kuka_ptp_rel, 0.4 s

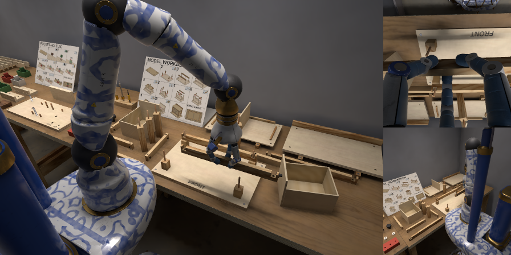R joints 30 13 -19 122 6 45 -110, 311 -265 168, 1 -1 -100, 53 85 0, 25, tips 0 -25 147, 23 11 147, -10 6 147. Torso joints 579. Base. Camera -241 -477 697, 71 42 -56, 49 -87 -5

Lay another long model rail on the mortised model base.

PTP_REL {A1 -8.55, A2 -4.43, A3 4.21, A4 10.48, A5 -2.28, A6 -6.57, A7 13.86}
GRIP(10.4)
